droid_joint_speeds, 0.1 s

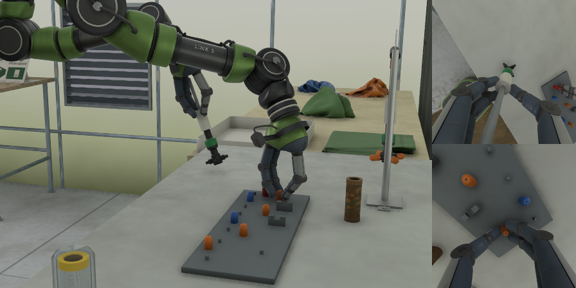R joints -11 32 44 -34 -63 -105, 655 -157 32, -6 8 -100, -61 79 10, 8, tips 0 -13 145, 12 11 147, -12 13 146. L joints -10 -9 113 28 -59 130, 502 101 149, 28 -3 -96, 60 -78 20, 10, tips 0 15 144, 12 -16 147, -12 -8 145. Torso joints 820. Base. Camera 454 -1258 380, 6 97 -22, 100 -6 1

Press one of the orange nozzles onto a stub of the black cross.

[0.00, 0.00, 0.01, 0.00, 0.00, 0.00, 0.95, 0.000, 0.003, -0.009, 0.000, -0.011, -0.009, 0.000, -0.010, -0.005, 0.54, -0.57, 0.03, 1.29, 0.43, -1.69, 1.00, 0.000, 0.000, 0.000, 0.000, 0.000, 0.000, 0.000, 0.000, 0.000, 0.000, 0.000, 0.000, 0.00]
